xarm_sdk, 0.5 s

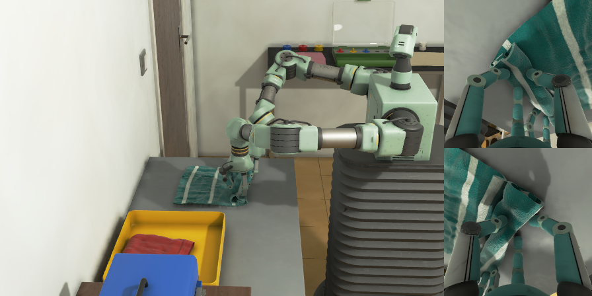R 541 -83 820, 24 -1 -97, -97 3 -24, 42, tips 0 -29 147, 25 15 147, -25 15 147. L 556 65 832, 0 0 -100, 99 -14 0, 34, tips 0 25 147, 21 -13 147, -21 -12 146. Base. Camera 445 1838 1891, 9 -89 -45, -100 -8 -2
right.set_servo_cartesian([541.4, -83.3, 820.3, -166.1, -0.1, -92.1])
right.set_gripper_position(253)
right.move_thumb(0.0, -29.5, 146.7)
right.move_index(24.9, 14.5, 146.6)
right.move_middle(-25.3, 14.5, 146.8)
left.set_servo_cartesian([555.7, 65.1, 831.7, 180.0, -0.2, 81.8])
left.set_gripper_position(201)
left.move_thumb(0.0, 24.9, 147.0)
left.move_index(21.4, -12.7, 146.6)
left.move_middle(-21.4, -12.4, 146.4)
base.move(0.0, 0.0, 0.0)

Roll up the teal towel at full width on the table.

right.set_servo_cartesian([541.5, -83.2, 819.0, -166.2, -0.2, -92.1])
right.set_gripper_position(169)
right.move_thumb(0.0, -20.3, 146.8)
right.move_index(19.1, 10.3, 146.6)
right.move_middle(-18.0, 10.2, 146.9)
left.set_servo_cartesian([556.0, 65.3, 829.3, 180.0, -0.2, 81.8])
left.set_gripper_position(121)
left.move_thumb(0.0, 15.4, 147.0)
left.move_index(15.7, -8.5, 146.7)
left.move_middle(-15.7, -9.4, 146.5)
